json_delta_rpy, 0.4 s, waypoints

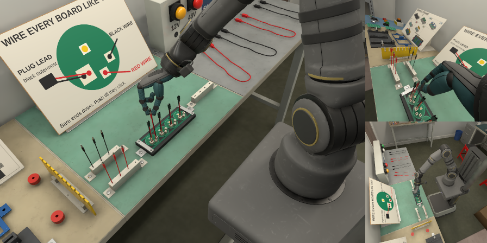R 437 81 121, -22 36 -91, 84 54 1, 0, tips 13 32 105, 14 46 106, 5 37 58. Base. Camera 18 404 635, 47 -49 -73, -75 -66 -4

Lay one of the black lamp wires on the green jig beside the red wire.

{"arm": {"grip": 0.03, "thumb": {"thumb_x": -0.1, "thumb_y": -5.3, "thumb_z": -0.1}, "index": {"index_x": -1.1, "index_y": 5.2, "index_z": -0.1}, "middle": {"middle_x": -0.1, "middle_y": 0.0, "middle_z": 0.7}}}
